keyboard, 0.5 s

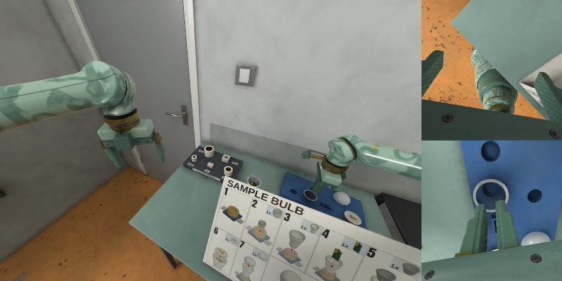R 421 493 334, -1 100 -1, 45 1 89, 12. L -203 293 291, 0 100 0, 99 0 14, 110. Base. Camera 590, 0 60 80, 100 0 0

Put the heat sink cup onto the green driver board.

R> a1 f23 s1
